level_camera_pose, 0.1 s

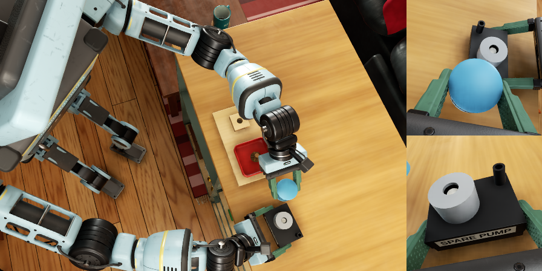R 223 953 11, 80 49 36, 40 1 -92, 100. L 235 876 107, 21 73 -65, -95 -1 -32, 54. Camera 972, 2 96 28, 100 -2 0
R556738253580549536540501408100 L559719277521573435405499468054

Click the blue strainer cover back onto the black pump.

R556738253580549536540502408085 L559716267516573433403499475042
